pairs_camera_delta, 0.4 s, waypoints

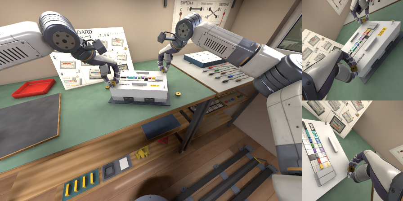R 71 -171 553, 1 75 66, -49 -57 66, 18, tips 15 30 124, 23 63 126, 6 63 125, -9 40 59, -21 40 53. L -172 -83 451, 1 75 66, -41 60 -69, 18, tips 14 -30 124, 24 -63 125, 6 -63 125, -9 -40 60, -21 -39 55. Base. Head -2 41. Camera 336, 0 -75 -66

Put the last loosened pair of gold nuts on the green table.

R: position x=+1 y=-1 z=+1 rotation rx=-0.1 ry=-35.8 rz=-31.3 grip=-15 thumb thumb_x=+1 thumb_y=+18 thumb_z=-5 index index_x=-1 index_y=-9 index_z=-3 middle middle_x=-1 middle_y=-7 middle_z=-2 ring ring_x=-1 ring_y=+2 ring_z=-2 little little_x=+0 little_y=+1 little_z=-2 | L: position x=+0 y=+0 z=+0 rotation rx=-0.2 ry=-36.1 rz=-31.0 grip=-15 thumb thumb_x=+2 thumb_y=-14 thumb_z=-4 index index_x=-1 index_y=+8 index_z=-2 middle middle_x=+0 middle_y=+6 middle_z=-2 ring ring_x=-1 ring_y=-1 ring_z=-3 little little_x=+0 little_y=-1 little_z=-2 | base forward=+0 left=+0 turn_left=+0.0
